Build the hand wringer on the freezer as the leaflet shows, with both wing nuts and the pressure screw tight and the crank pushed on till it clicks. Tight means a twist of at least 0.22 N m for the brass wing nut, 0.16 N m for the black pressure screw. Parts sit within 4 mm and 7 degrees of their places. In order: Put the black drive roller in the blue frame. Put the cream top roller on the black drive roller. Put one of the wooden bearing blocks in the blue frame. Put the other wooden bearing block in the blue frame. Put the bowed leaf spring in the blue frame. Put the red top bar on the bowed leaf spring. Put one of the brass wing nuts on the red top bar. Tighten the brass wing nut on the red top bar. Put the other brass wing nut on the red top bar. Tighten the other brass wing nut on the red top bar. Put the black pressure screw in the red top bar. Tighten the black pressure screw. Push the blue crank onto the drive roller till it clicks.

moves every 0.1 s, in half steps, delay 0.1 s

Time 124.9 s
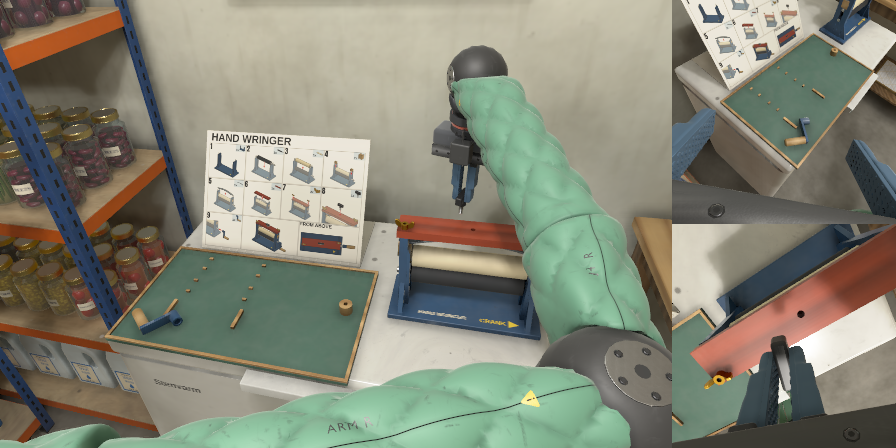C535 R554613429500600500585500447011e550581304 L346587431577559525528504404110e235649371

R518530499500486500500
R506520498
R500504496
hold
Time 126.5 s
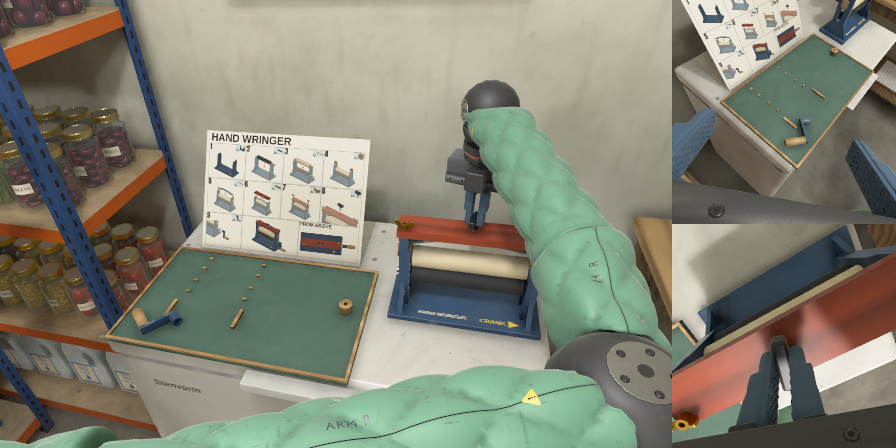C535 R559625429500600500581500441011e550581302 L346587431577559525528504404110e235649371

R496500498500614500500
R496500498500616500500
R496500498500610500500
R496496498500570500500
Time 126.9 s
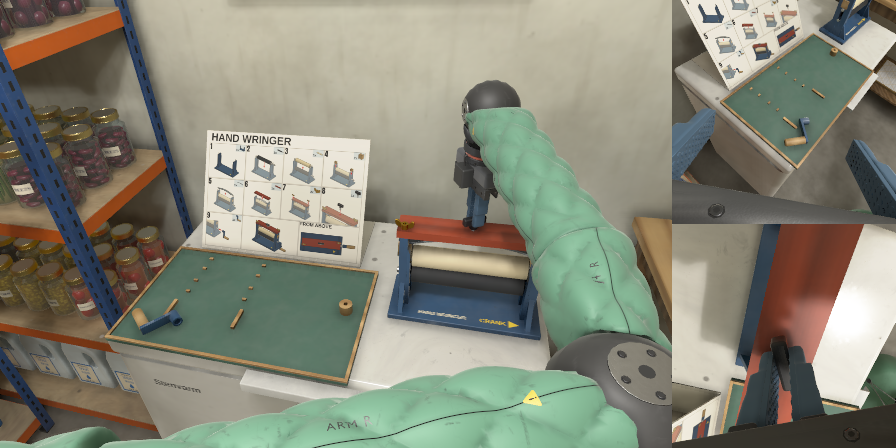C535 R559625428500600500513500401011e550581302 L346587431577559525528504404110e235649371

R496490500500530500500
hold
hold
hold
R496490500500500500540
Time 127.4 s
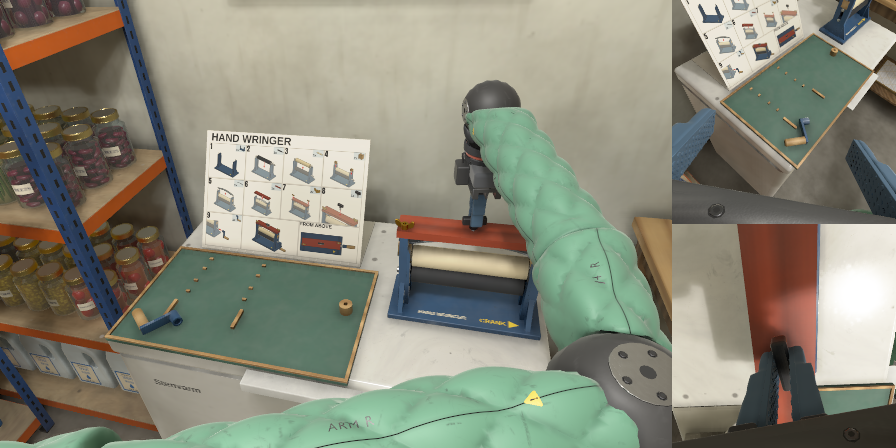C535 R559625428500600499492499400011e550581302 L346587431576559525528504404110e235649371

R496490500500500500540
R496490500502500500540
R496492498502500500533
hold
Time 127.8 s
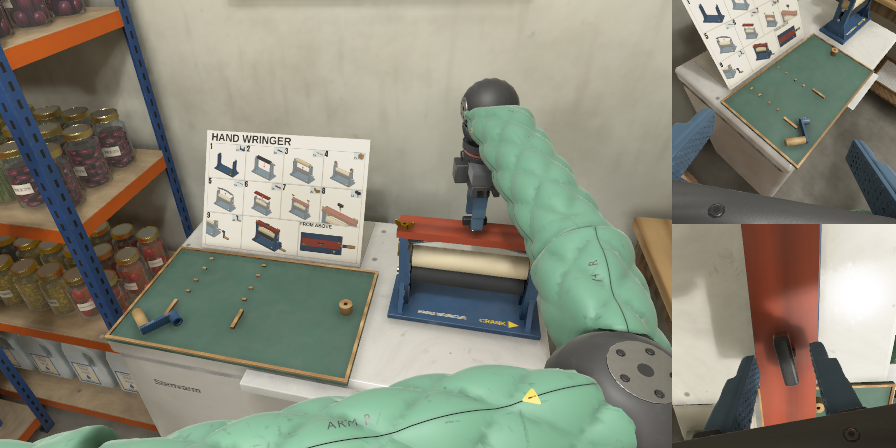C535 R559625429500600500492500400051e550581302 L346587432577559525528504404110e235649371

hold
R500496498
R499500510
R495504522
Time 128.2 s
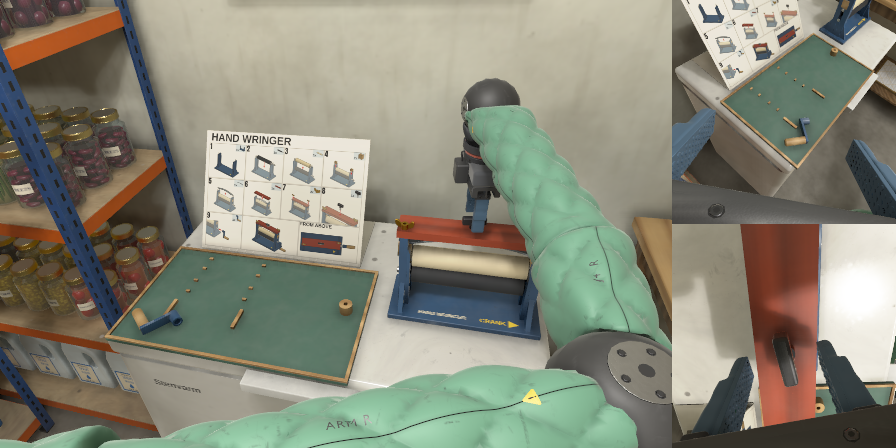C535 R559625429500600500492500400054e550581303 L346587431576559525528504404110e235649371

R479504523500494500500e494532544
R465498516500490500500e494522536
R467494520500488498500
R478496529500488498500
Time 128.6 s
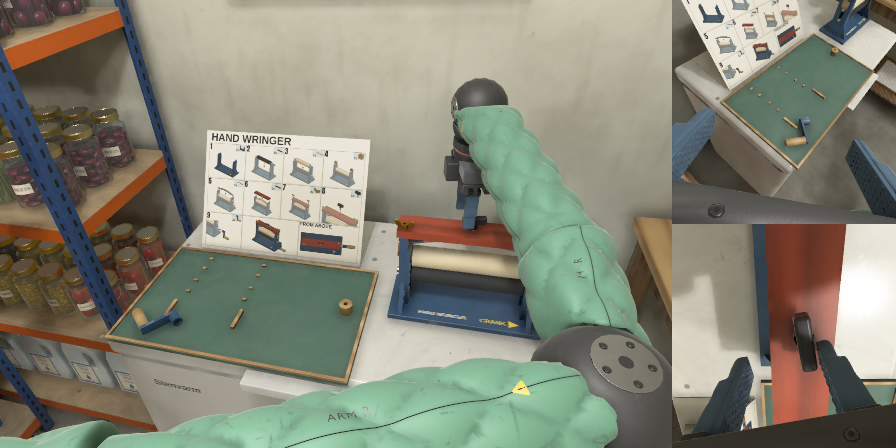C535 R555626434500600500496500400054e549584307 L346587432577559525528504404110e235649371

R496496534500488500500
R510496535500486500500
R525496521500486500500
R534498508502488500500
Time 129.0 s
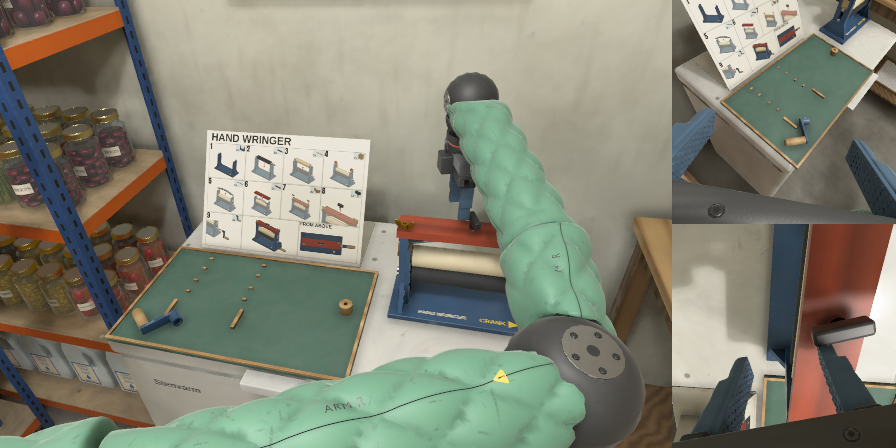C535 R555626441500600499506499400054e547589315 L346587432577559525528504404110e235649371

R538496494502488500500
R535496484502486498500
R524496469500486498500
R508496460500488500500
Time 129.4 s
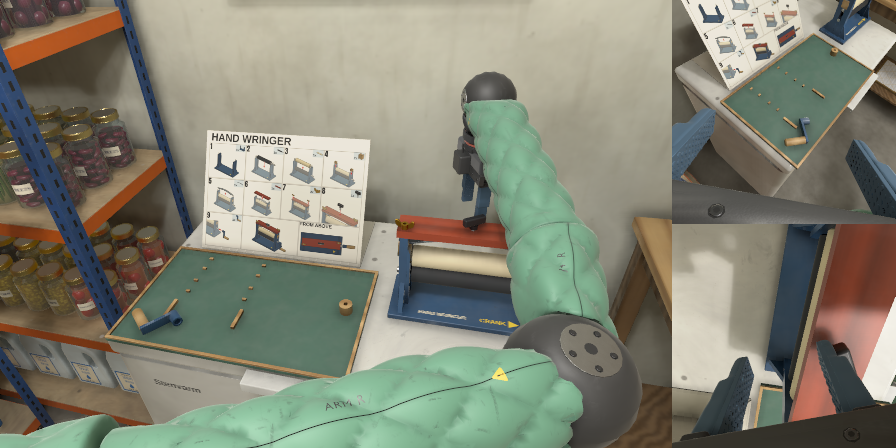C535 R562626440500600500515500401054e547589315 L346587431576559525528504404110e235649371

R490496457500488500500
R474494463500486500500
R459494472500486500500
R453494482500488500500
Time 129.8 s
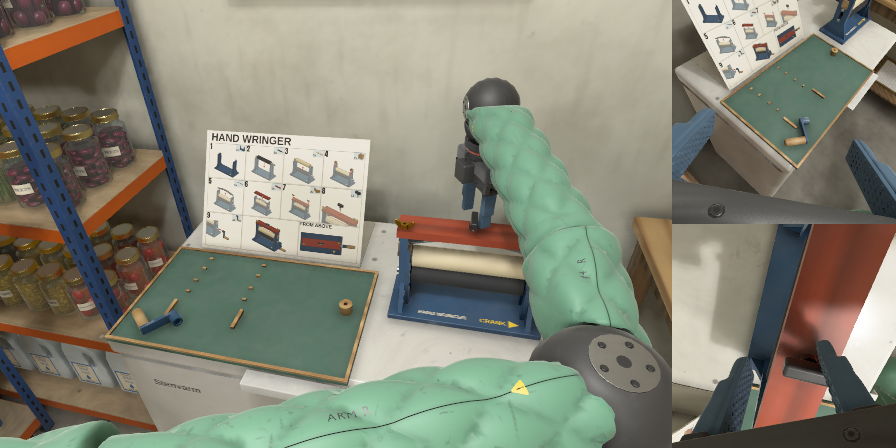C535 R559626432500600500526500403054e549583306 L346587431576559525528504404110e235649371

R450496497500488500500
R457496514500488500500
R468498528500488502500
R482498535500488502500
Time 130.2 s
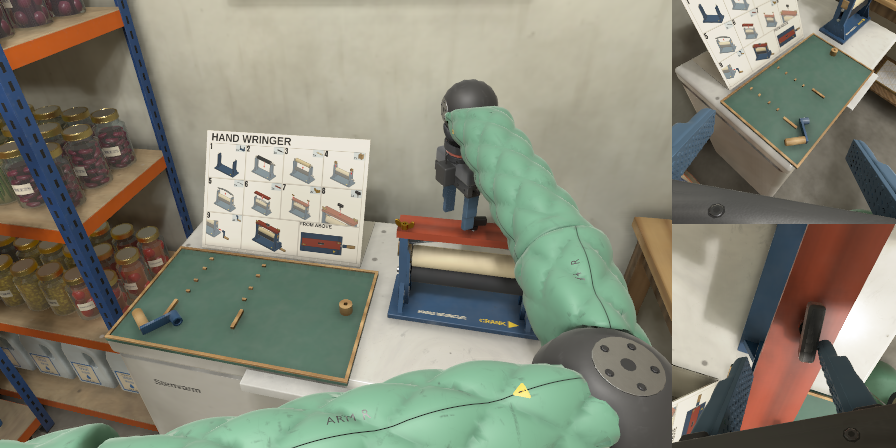C535 R552626433500600500533500406055e549584306 L346587431577559525528504404110e235649371

R502498532500486500500
R521496525500486500500
R533494516500488500500
R536494510502488500500
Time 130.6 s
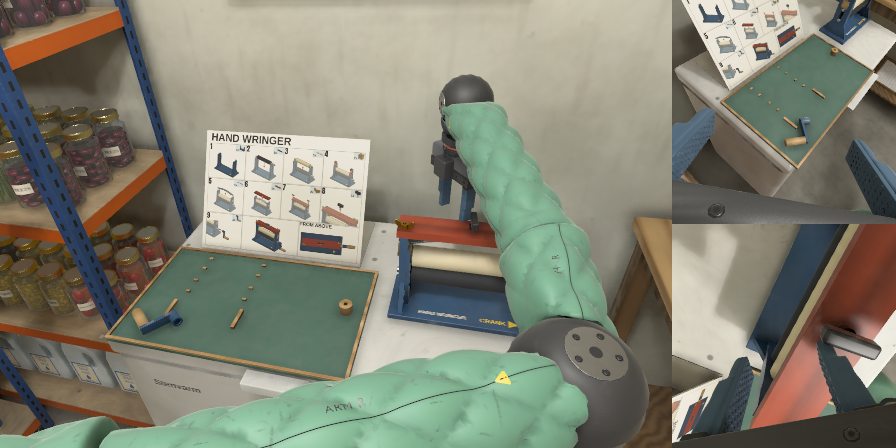C535 R553626440500600499542500409054e547589314 L346587432577559525528504404110e235649371

R532496494502486498500
R527496475500486498500
R516496461500488498500
R504496454500488500500
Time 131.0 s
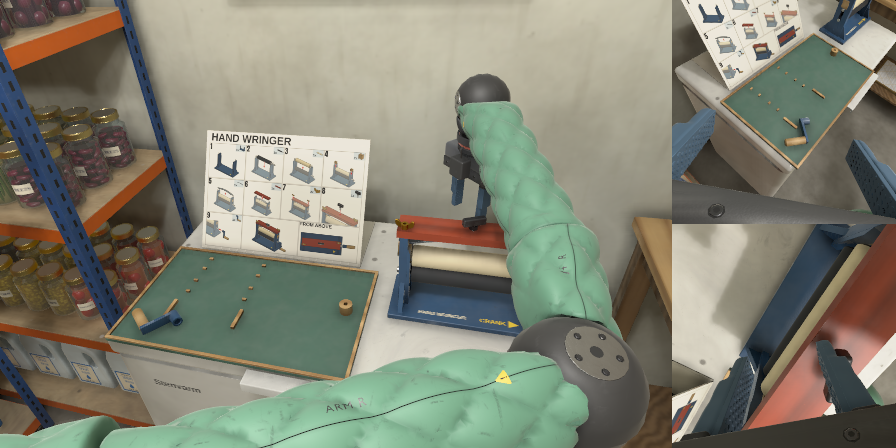C535 R560626438500600500551500414054e548587311 L346587432576559525528504404110e235649371

R486496457500486500500
R468496464500486500500
R455496474500488500500
R453496484500488500500
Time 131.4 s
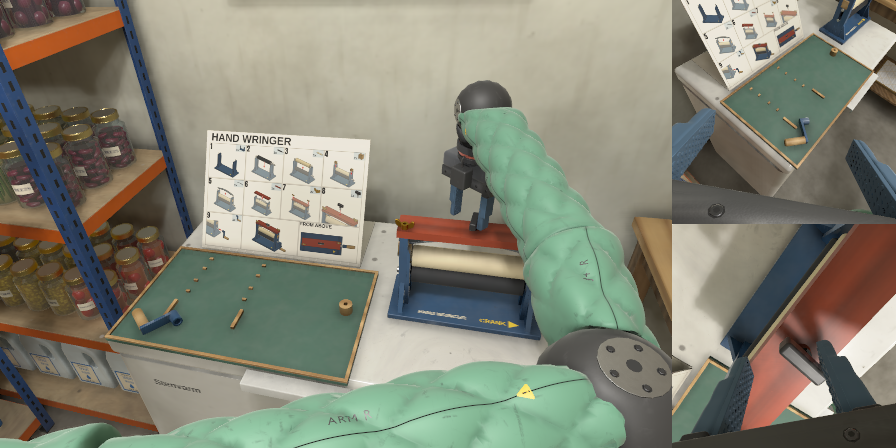C535 R555626431500600500559500419054e550582304 L346587431577559525528504404110e235649371

R458496502500488500500
R465496518500488500500
R476496531500486502500
R494496536500486502500
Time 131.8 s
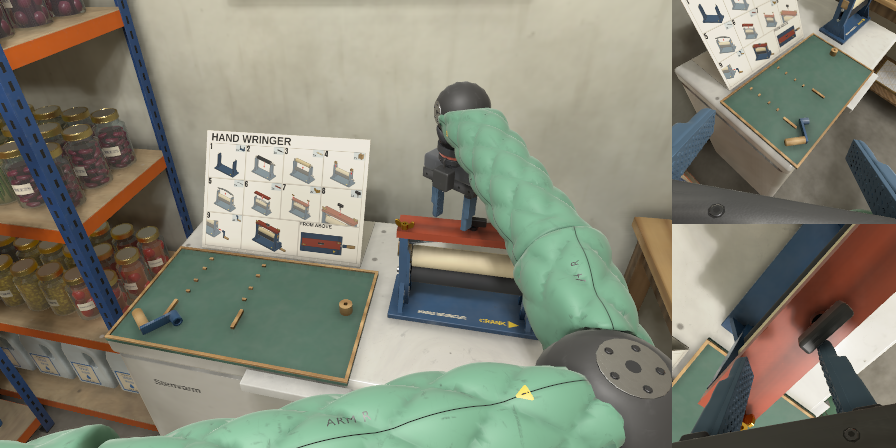C535 R549626433500600500566500425054e549584307 L346587431577559525528504404110e235649371

R510498533500486500500
R523496525500488498500
R531494514500488500500
R534496502502488500500
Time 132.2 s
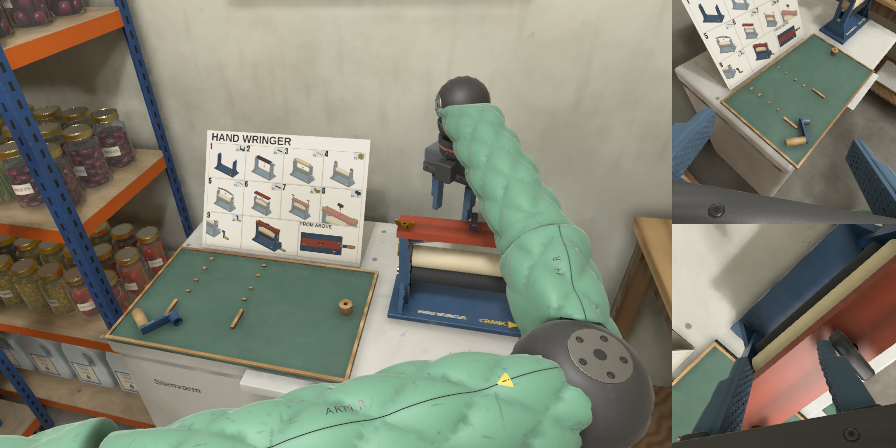C535 R552626439500600499572500431054e547589314 L346587432577559525528504404110e235649371

R533496484502488500500
R528496467500488498500
R510496458500486498500
R492494454500486498500
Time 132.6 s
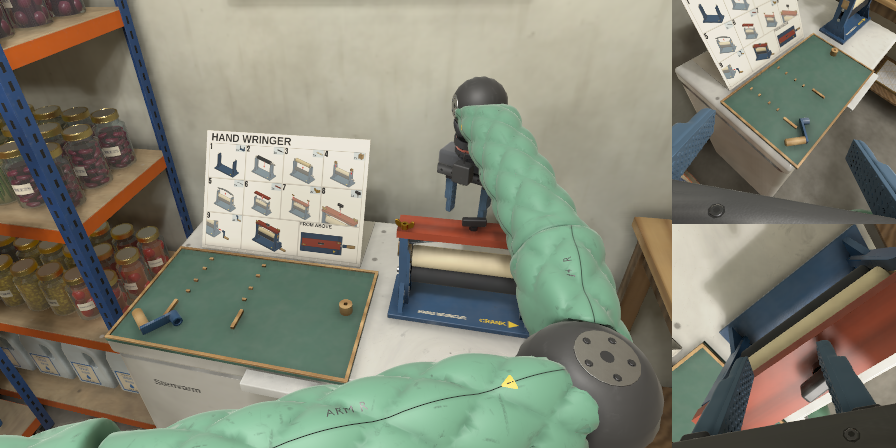C535 R558627436500600500578500437054e548587311 L346587431577559525528504404110e235649371

R476494455500486500500
R468494458500488500500
R461496474500488500500
R458498492500488500500
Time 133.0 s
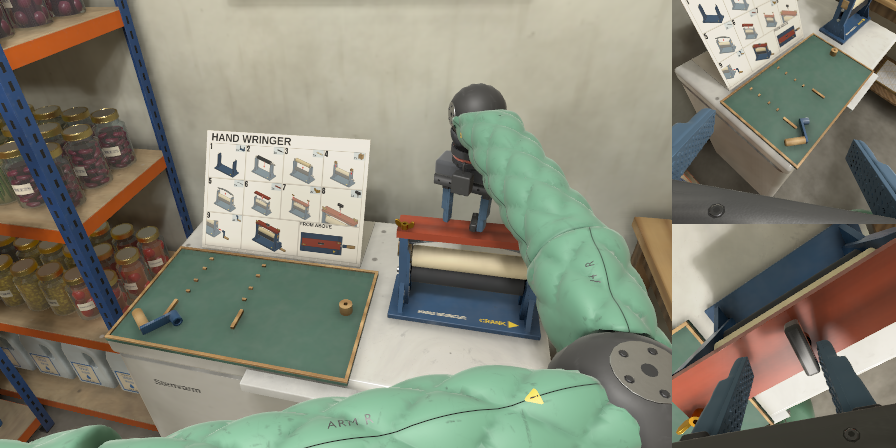C535 R554626428501600500583500445054e550580301 L346587431577559525528504404110e235649371

R459498512500488502500
R465498524500486502500
R484498531500486500500
R502498534500488500500
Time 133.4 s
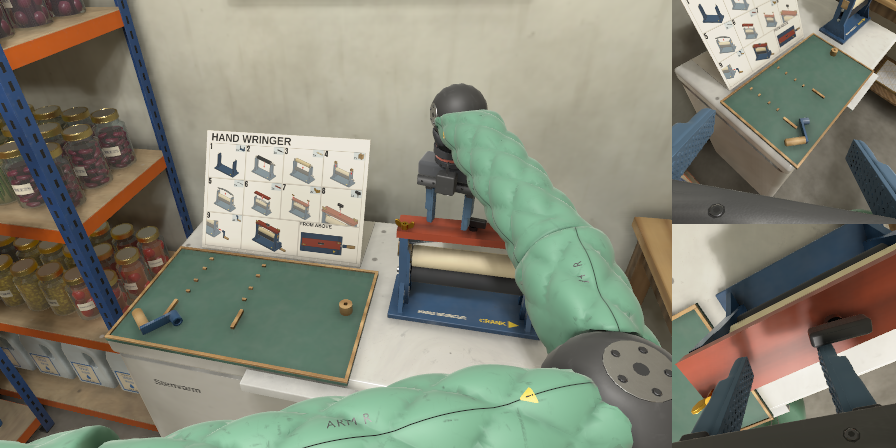C535 R547626431500600500588500453054e550582303 L346587431577559525528504404110e235649371

R516496533500488500500
R525496527500486500500
R532496510502486500500
R537496490502486500500
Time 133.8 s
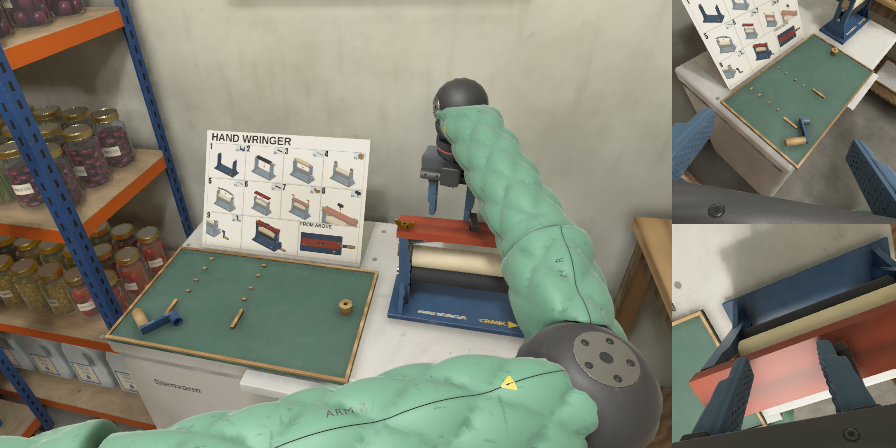C535 R551627438500600500593500462054e548588311 L346587432577559525528504404110e235649371

R532494472500488500500
R522494459500488498500
R506496452500488498500
R494496454500486498500
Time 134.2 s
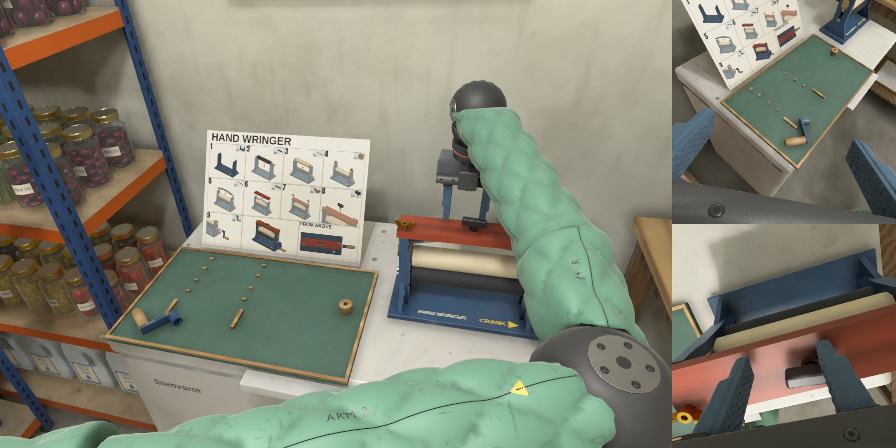C535 R556627432500600500595500470054e549584307 L346587431577559525528504404110e235649371

R498494470500476500500
R509494490500466500489
R516496503500462500500
R516500505500464500500
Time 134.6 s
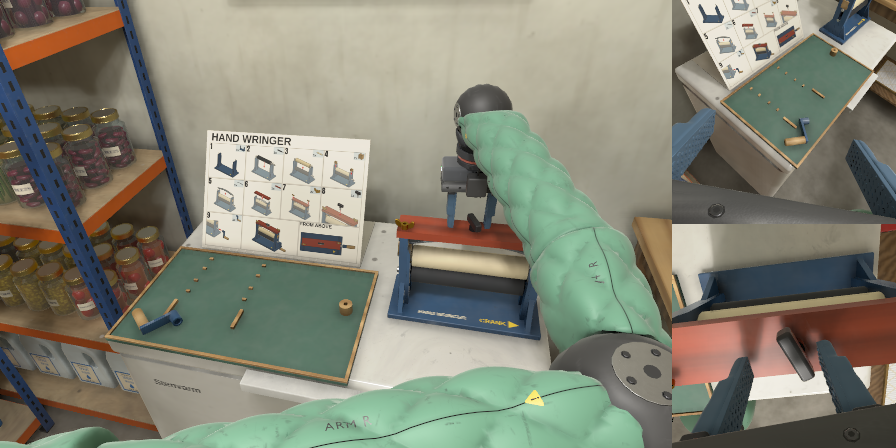C535 R557626428500600500599500488054e550580301 L346587431577559525528504404110e235649371

R510498501500478500500
hold
R498492496500498500500
R498494496500500500460
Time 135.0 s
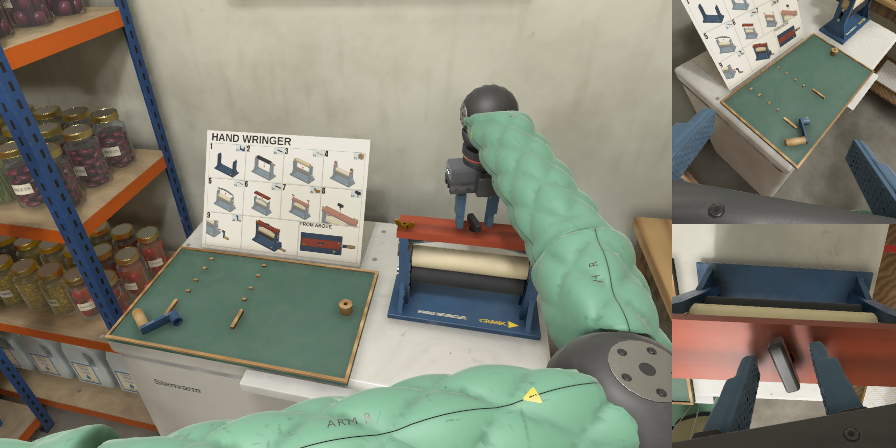C535 R559627429500600500600500501043e550580302 L346587431577559525528504404110e235649371

R498496498500500500460
R498496498500500500478
hold
hold
hold
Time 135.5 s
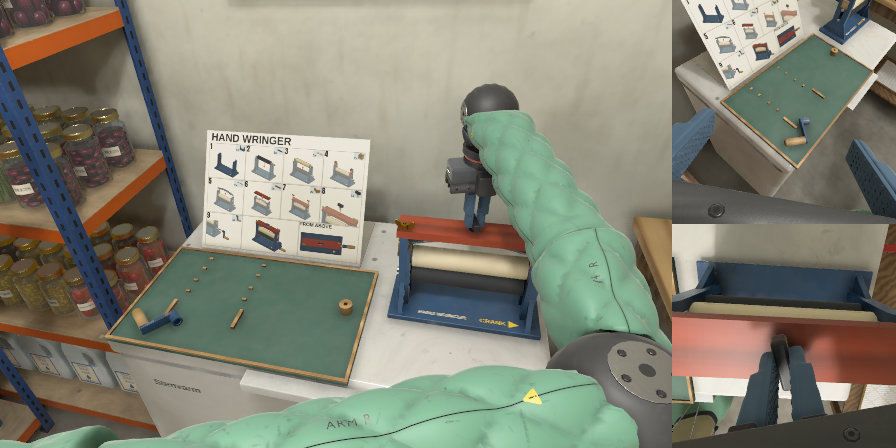C535 R559627428500600499600500502011e550581302 L346587431577559525528504404110e235649371

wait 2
R498496498500530500500
R496496500500560500500
R496496500500576500500
R496496500500574500500
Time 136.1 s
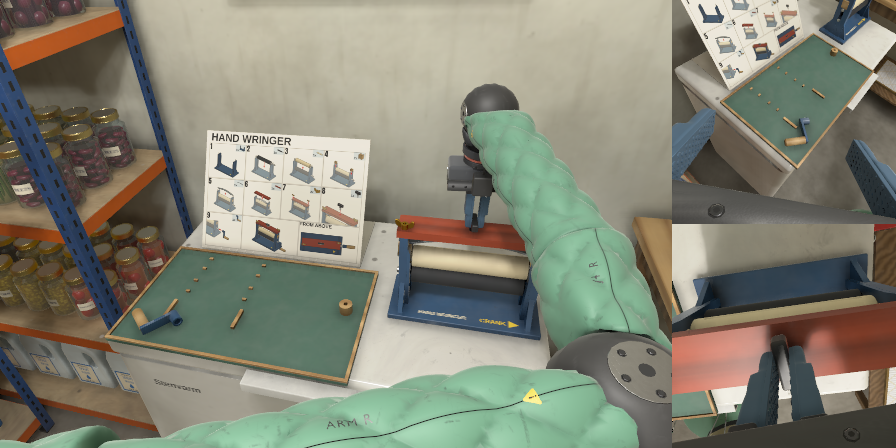C535 R559627428500600499597500475011e550581302 L346587431577559525528504404110e235649371

R496496498500548500500
R496496498500522500500
hold
hold
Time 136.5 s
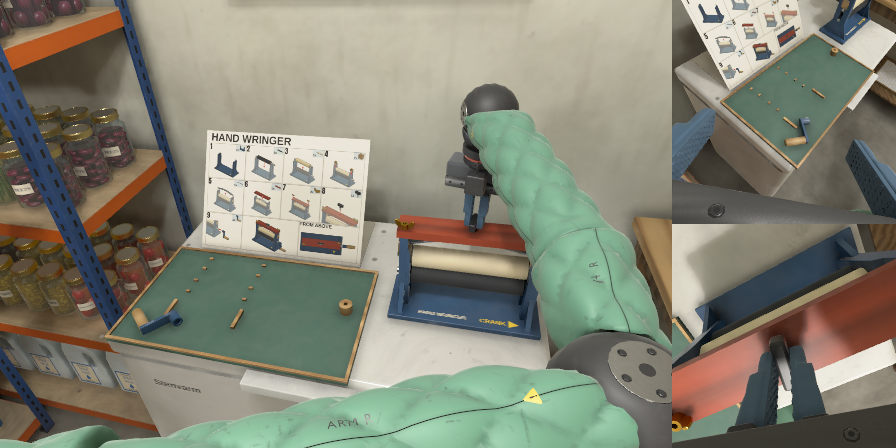C535 R559627428500600499587500452012e550581302 L346587431577559525528504404110e235649371

R496496498502506500518
hold
hold
hold
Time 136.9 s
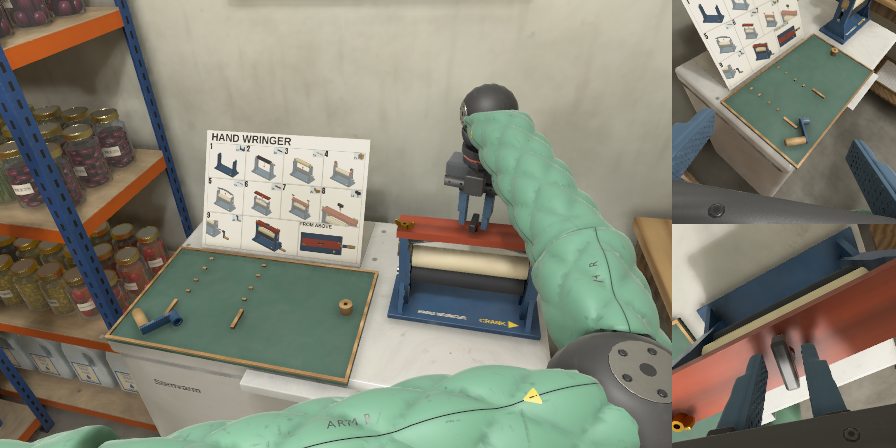C535 R559627429500600500587500450030e550580302 L346587431577559525528504404110e235649371

hold
hold
hold
R496472498
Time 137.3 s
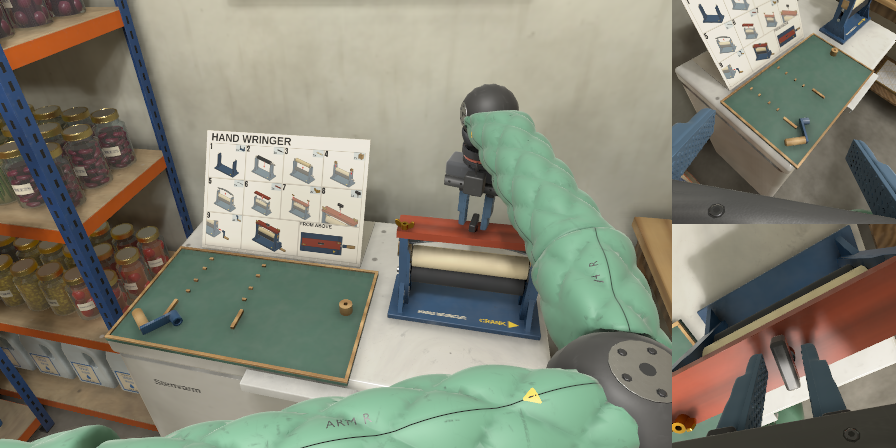C535 R559627429500600500586500449030e550580302 L346587431576559525528504404110e235649371

R490450497500498500500
R468442496500486500500
R442448497500472500500
R424462498502462498500
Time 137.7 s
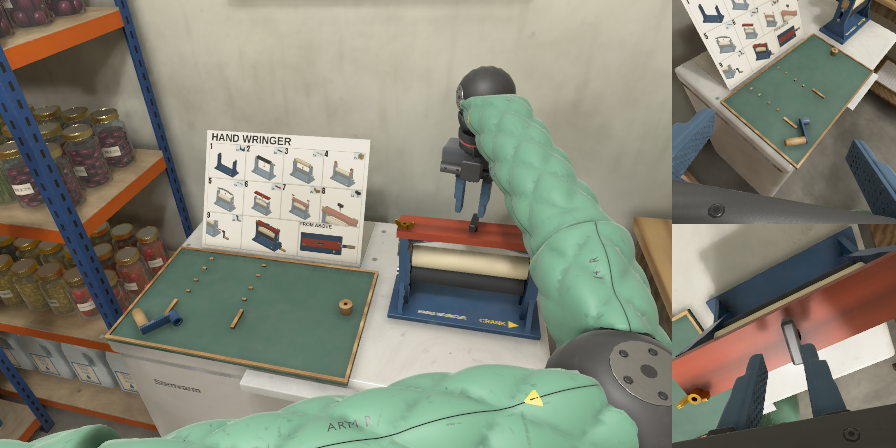C535 R553617429500600500591500458030e550580302 L346587431577559525528504404110e235649371

R420472496502460498500
R418476496502460500500
R418476498502460502497
R416478498502460502497
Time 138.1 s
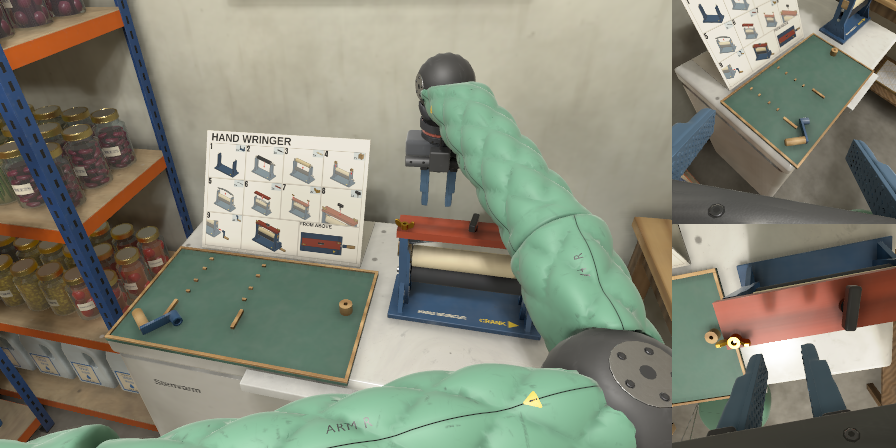C535 R539613428501600501598500482030e550580303 L346587431577559525528504404110e235649371

R418478496502460500500
R416480496502460500500
R418482496502460500500e494522536
R416484496502458502500e492524538
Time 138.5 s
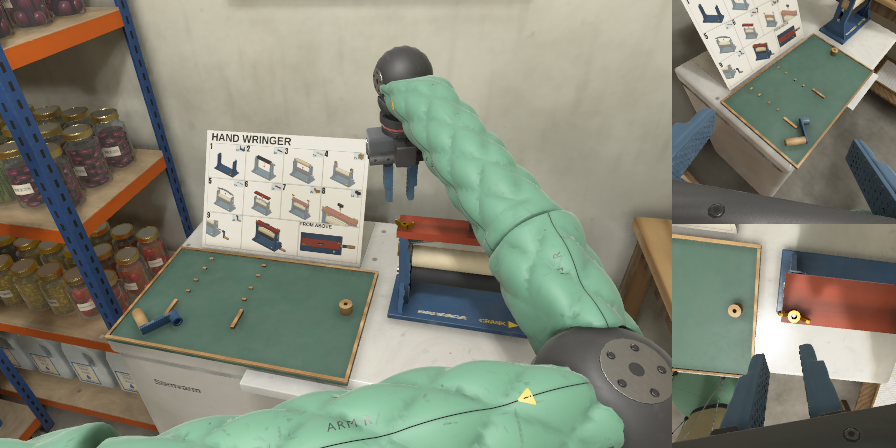C535 R520609428500600503599500515027e549583307 L346587431577559525528504404110e235649371

R418484496502460502500e492524540
R418488496500460502500e490526544
R416488498500460500500
R414492498502460502500
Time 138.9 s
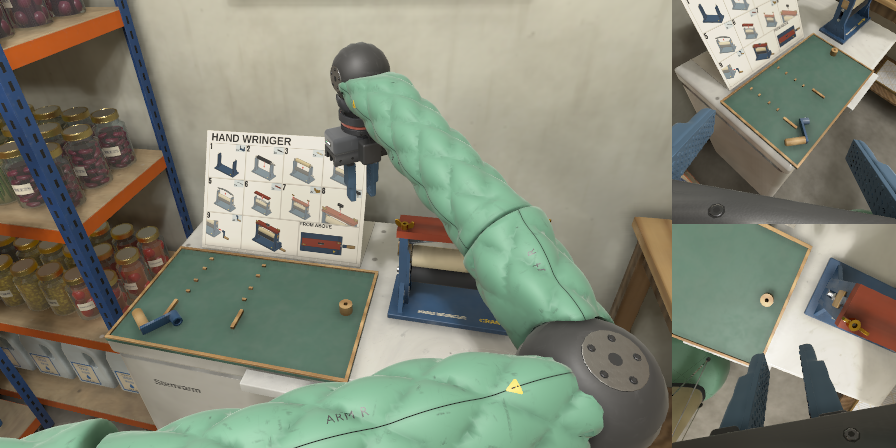C535 R505607428498600503592500540027e548585311 L346587431577559525528504404110e235649371

R416494496502460502497
R418494494502460502497
R416494496502458502500
R416494496502460502500
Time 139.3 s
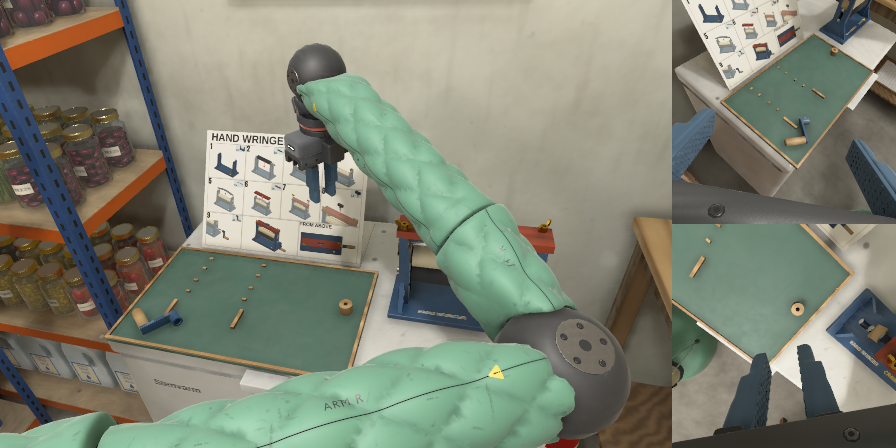C535 R488607428496600504577500564024e546589318 L346587431577559525528504404110e235649371

R418496498500460502500
R418498496500460502500
R416502496502460502500
R416504496502460502500
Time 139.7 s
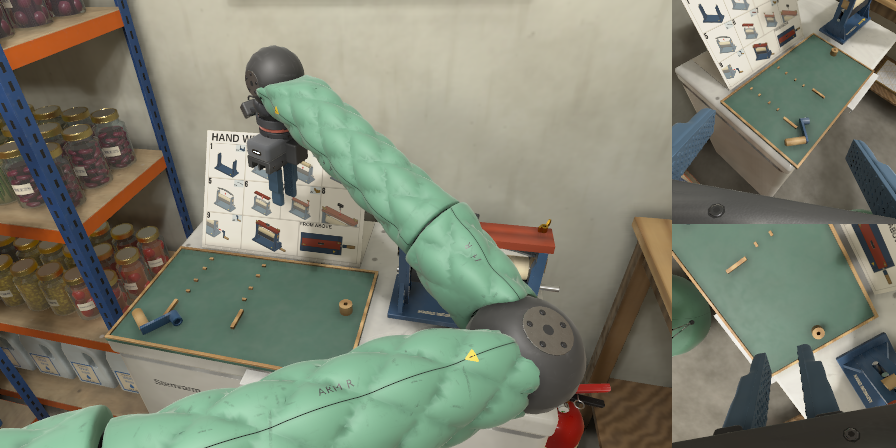C535 R469607428494600503552501586024e541596330 L346587432577559525528504404110e235649371

R416508496500460502500
R416514496500460502500e473524555
R414520496502458504500e475508549
R416528496502458504500e473512549
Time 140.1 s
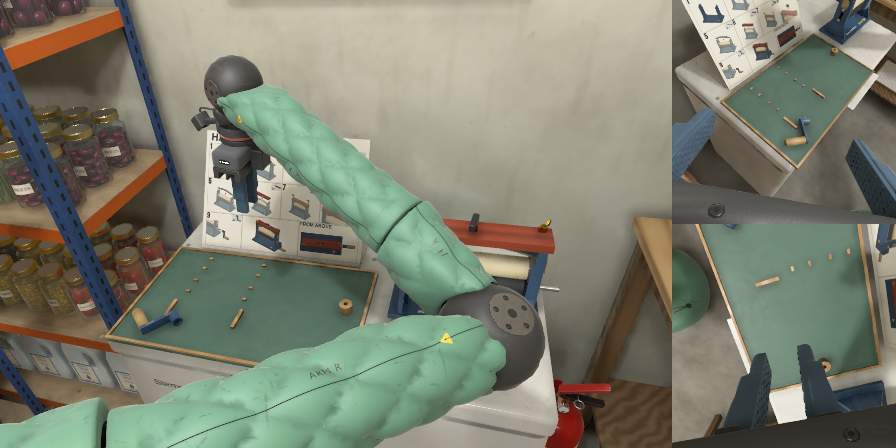C535 R454610428492600502529501596024e537600338 L346587432577559525528504404110e235649371

R416534494500460504497
R416542494500460504500
R416550496500460504500
R416562496500460504500
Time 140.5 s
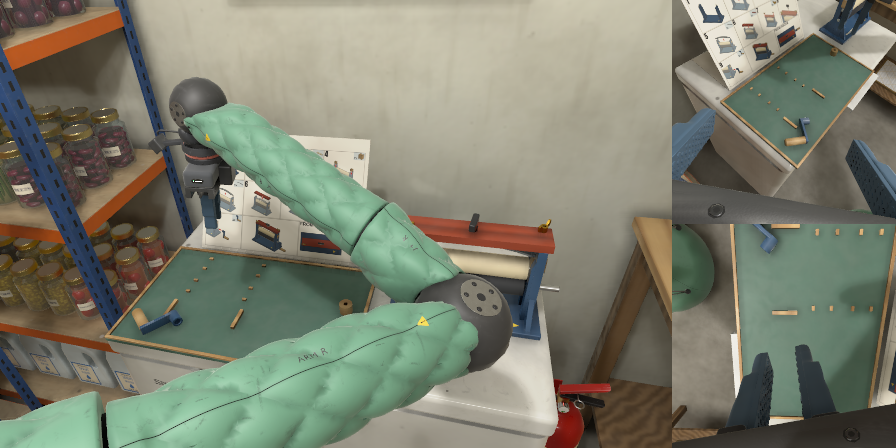C535 R435619427489599499496501600021e531606349 L346587431577559525528504404110e236649372

R418572494500460504500
R420582494500462504500
R424586494500464504500
R426590494500464504500
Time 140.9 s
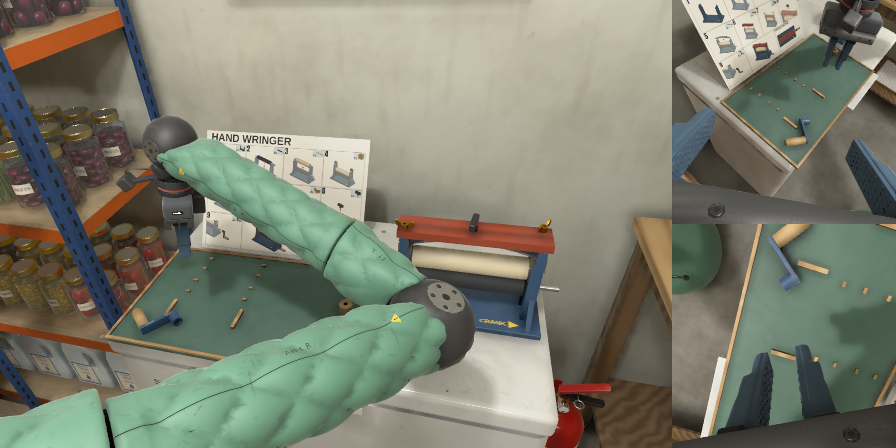C535 R421634427488599495472501596021e525613355 L346587431577559525528504404110e236649372

R430590494500466504500
R432590494500468504500
R440578497500472504500
R450562495500476504500
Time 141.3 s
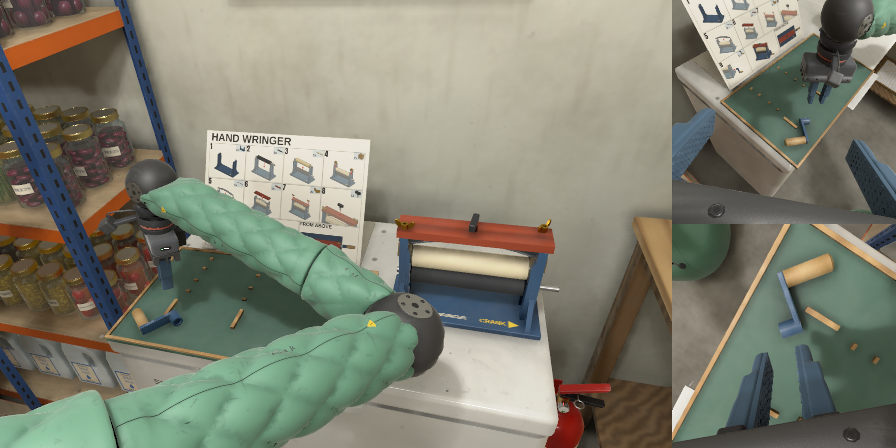C535 R405655426486599491448501585021e515626362 L346587431576559525528504404110e236649372

R466542496500484502500
R482520497500492502500
hold
hold
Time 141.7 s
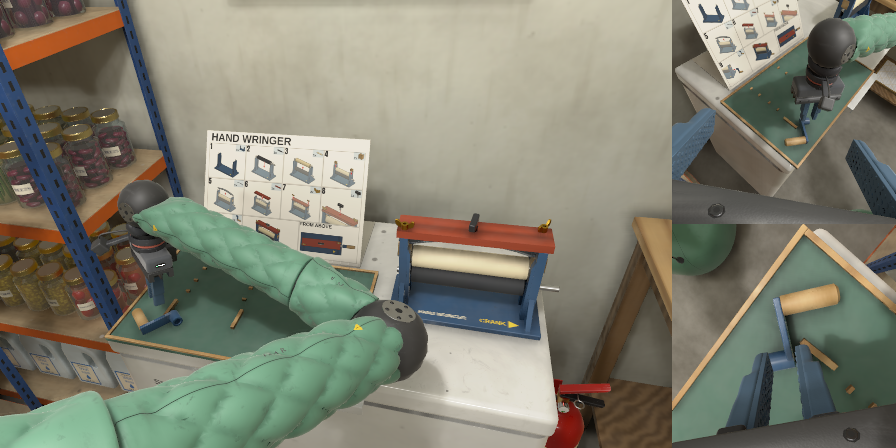C535 R401661426486598489441500581021e512630364 L346587431577559525528504404110e236649372

R498496498502500500500
R498496498
R498498498
R498512498
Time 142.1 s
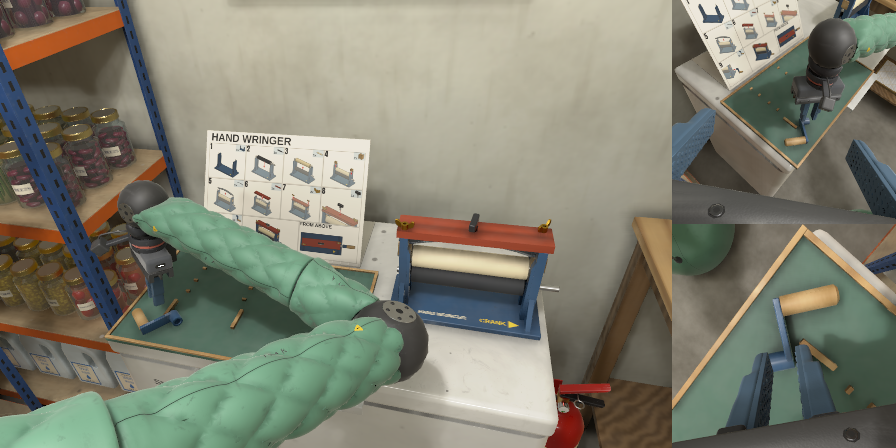C535 R401661426486598490441500581021e512630363 L346587431577559525528504404110e236649372

R494528496500498498500
R492538494
R492542494
R494542494
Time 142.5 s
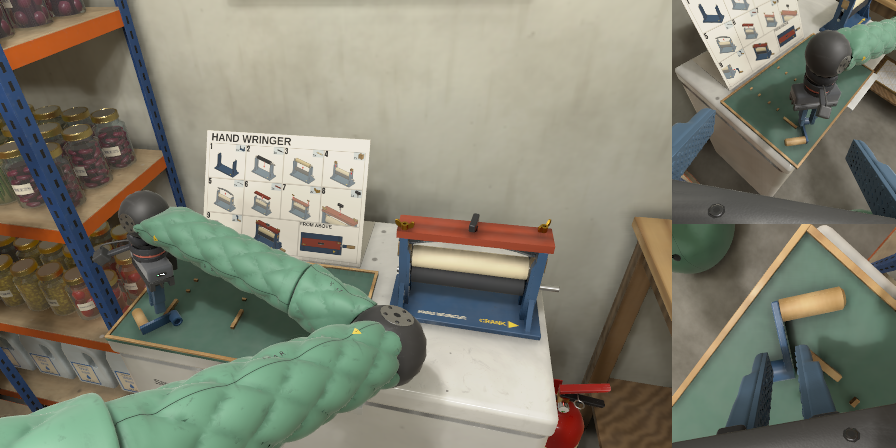C535 R400668426487599490440500580021e512632363 L346587431577559525528504404110e236649372

R492540492
R492532494
R494526494
R496514496
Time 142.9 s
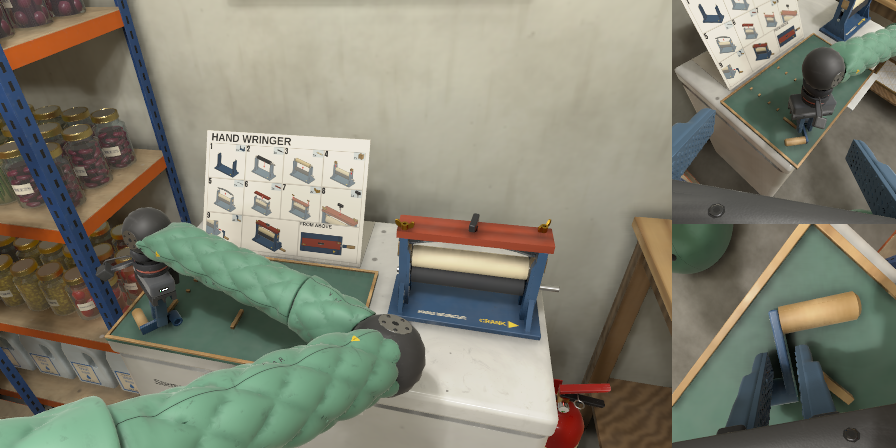C535 R399676425487599490440500580021e511635362 L346587431577559525528504404110e236649372

hold
hold
R498496498500500500479
hold
hold
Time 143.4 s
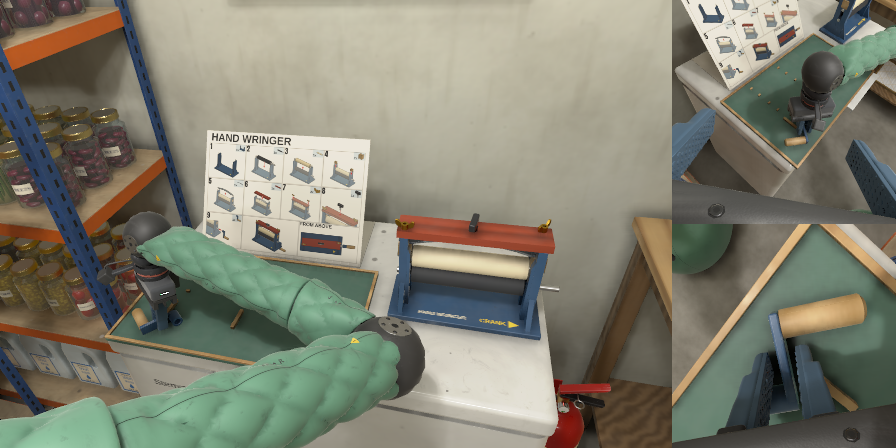C535 R399677424486599490440500580021e511636361 L346587431577559525528504404110e236649372

hold
hold
hold
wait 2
R498476498
